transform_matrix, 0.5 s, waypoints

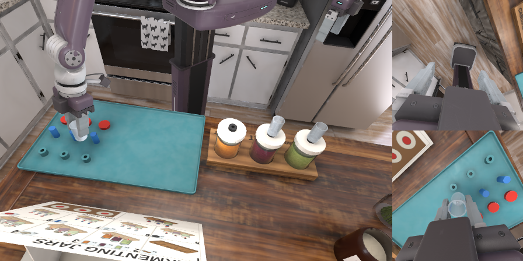R 150 -682 131, 6 -22 -97, -96 -29 1, 35. L 384 152 299, 0 0 -100, 0 -100 0, 94. Base. Camera 664 -715 641, -46 45 -76, 63 77 8
right matrix: 0.284 -0.957 0.061 0.150 -0.931 -0.291 -0.223 -0.682 0.231 0.007 -0.973 0.131; gripper: 0.035
left matrix: 1.000 0.000 -0.002 0.384 0.000 -1.000 0.003 0.152 -0.002 -0.003 -1.000 0.299; gripper: 0.094
base: 0.000 0.000 0.000

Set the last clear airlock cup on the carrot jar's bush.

right matrix: 0.632 -0.763 0.135 0.266 -0.745 -0.646 -0.168 -0.524 0.215 0.006 -0.977 0.171; gripper: 0.024
left matrix: 1.000 0.000 -0.001 0.385 0.000 -1.000 0.001 0.152 -0.001 -0.001 -1.000 0.299
